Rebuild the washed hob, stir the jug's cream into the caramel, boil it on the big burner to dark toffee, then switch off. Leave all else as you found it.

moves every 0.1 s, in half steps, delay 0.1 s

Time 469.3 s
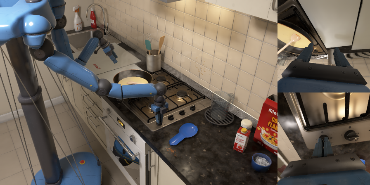C533 R527756572500600500585500553009e449687563 L455721713550587502496500600070e378717667

hold
hold
hold
hold
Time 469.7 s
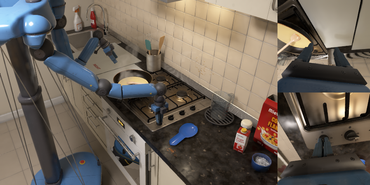C533 R527756572500600500585500553009e449687563 L455721713550587502496500600070e378717667

hold
hold
hold
hold
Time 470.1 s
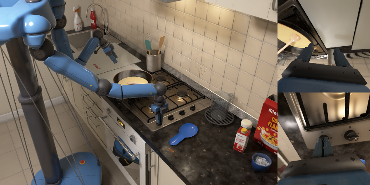C533 R527756572500600500585500553009e449687563 L455721713550587502496500600070e378717667

hold
hold
hold
hold
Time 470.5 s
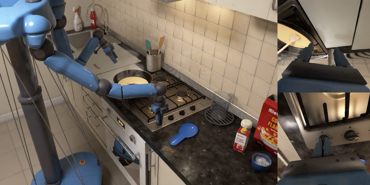C533 R527756572500600500585500553009e449687563 L455721713550587502496500600070e378717667

hold
hold
hold
hold
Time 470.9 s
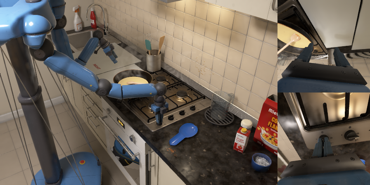C533 R527756572500600500585500553009e449687563 L455721713550587502496500600070e378717667

hold
hold
hold
hold
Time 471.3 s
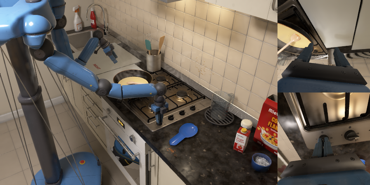C533 R527756572500600500585500553009e449687563 L455721713550587502496500600070e378717667

hold
hold
hold
hold
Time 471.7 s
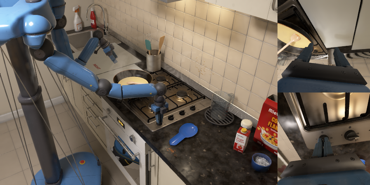C533 R527756572500600500585500553009e449687563 L455721713550587502496500600070e378717667

hold
hold
hold
hold
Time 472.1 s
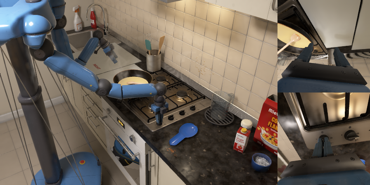C533 R527756572500600500585500553009e449687563 L455721713550587502496500600070e378717667

hold
hold
hold
hold
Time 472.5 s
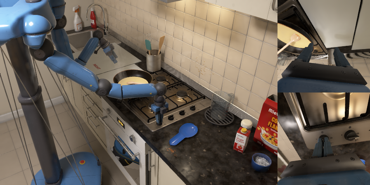C533 R527756572500600500585500553009e449687563 L455721713550587502496500600070e378717667

hold
hold
hold
hold
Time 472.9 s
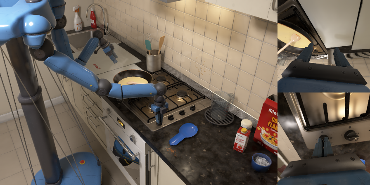C533 R527756572500600500585500553009e449687563 L455721713550587502496500600070e378717667

hold
hold
hold
hold
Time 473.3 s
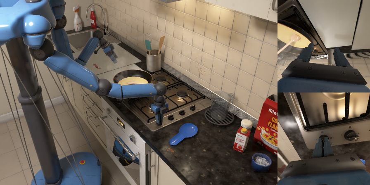C533 R527756572500600500585500553009e449687563 L455721713550587502496500600070e378717667

hold
hold
hold
hold
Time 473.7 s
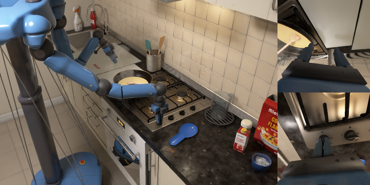C533 R527756572500600500585500553009e449687563 L455721713550587502496500600070e378717667

hold
hold
hold
R499498502500500500500
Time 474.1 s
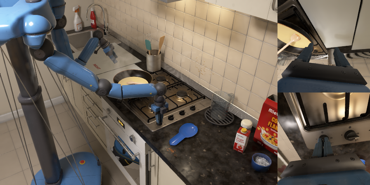C533 R527756572500600500585500553009e449687563 L455721713550587502496500600070e378717667

hold
hold
hold
hold
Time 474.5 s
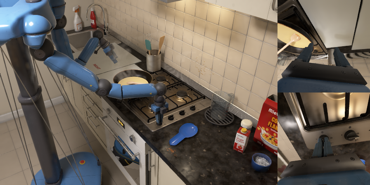C533 R527756572500600500585500553009e448687563 L455721713550587502496500600070e378717667

hold
hold
hold
hold
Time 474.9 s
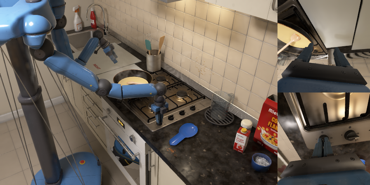C533 R527756572500600500585500553009e448687563 L455721713550587502496500600070e378717667

hold
hold
hold
hold
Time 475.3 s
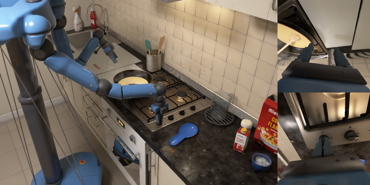C533 R527756572500600500585500553009e448687563 L455721713550587502496500600070e378717667

hold
hold
hold
hold
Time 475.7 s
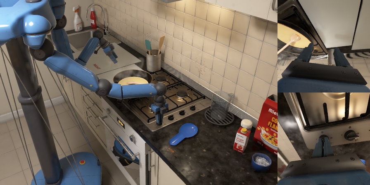C533 R527756572500600500585500553009e448687563 L455721713550587502496500600070e378717667

hold
hold
hold
hold
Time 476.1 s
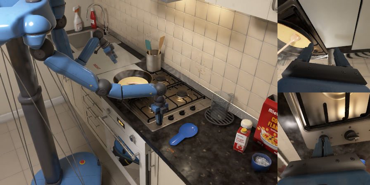C533 R527756572500600500585500553009e448687563 L455721713550587502496500600070e378717667

hold
hold
hold
hold
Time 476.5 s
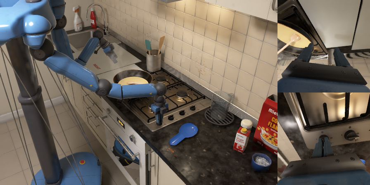C533 R527756572500600500585500553009e448687563 L455721713550587502496500600070e378717667

hold
hold
hold
hold
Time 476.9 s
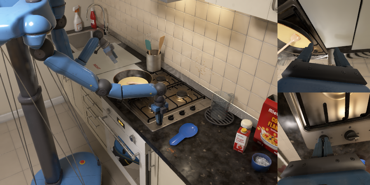C533 R527756572500600500585500553009e448687563 L455721713550587502496500600070e378717667

hold
hold
hold
hold
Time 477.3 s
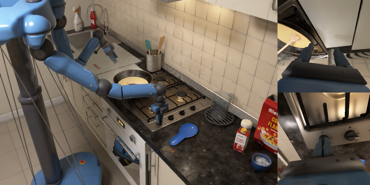C533 R527756572500600500585500553009e448687563 L455721713550587502496500600070e378717667

hold
hold
hold
hold
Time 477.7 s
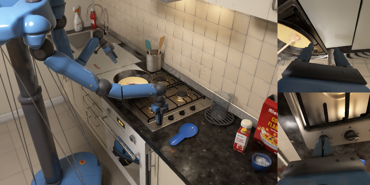C533 R527756572500600500585500553009e448687563 L455721713550587502496500600070e378717667

hold
hold
hold
hold
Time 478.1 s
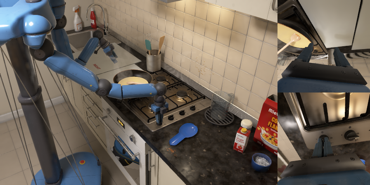C533 R527756572500600500585500553009e448687563 L455721713550587502496500600070e378717667

hold
hold
hold
hold
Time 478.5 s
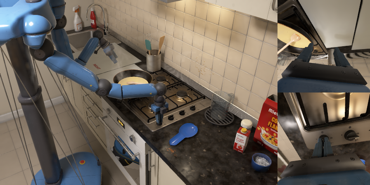C533 R527756572500600500585500553009e448687563 L455721713550587502496500600070e378717667

hold
hold
hold
hold
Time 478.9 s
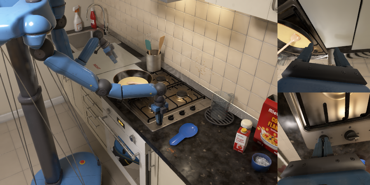C533 R527756572500600500585500553009e448687563 L455721713550587502496500600070e378717667

hold
hold
hold
hold
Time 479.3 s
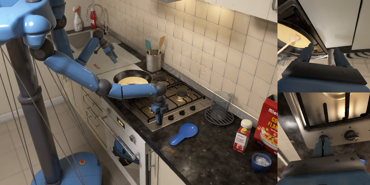C533 R527756572500600500585500553009e448687563 L455721713550587502496500600070e378717667

hold
hold
hold
hold
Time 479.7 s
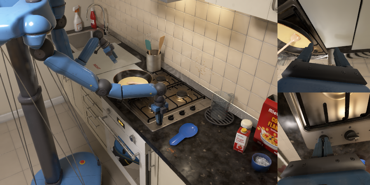C533 R527756572500600500585500553009e448687563 L455721713550587502496500600070e378717667

hold
hold
hold
hold
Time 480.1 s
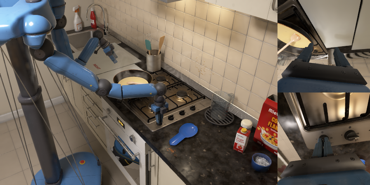C533 R527756572500600500585500553009e448687563 L455721713550587502496500600070e378717667

hold
hold
hold
hold
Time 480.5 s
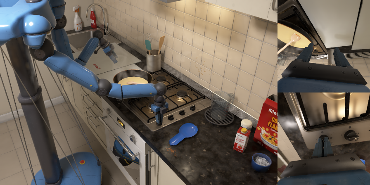C533 R527756572500600500585500553009e448687563 L455721713550587502496500600070e378717667

hold
hold
hold
hold
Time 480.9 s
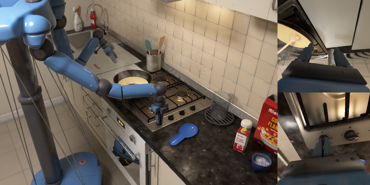C533 R527756572500600500585500553009e448687563 L455721713550587502496500600070e378717667

hold
hold
hold
hold
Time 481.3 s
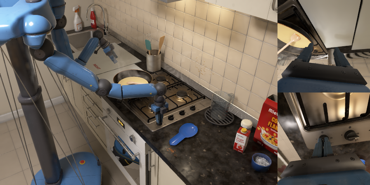C533 R527756572500600500585500553009e448687563 L455721713550587502496500600070e378717667

hold
hold
hold
hold
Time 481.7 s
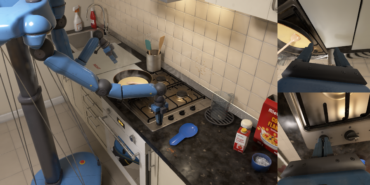C533 R527756572500600500585500553009e448687563 L455721713550587502496500600070e378717667

hold
hold
hold
hold
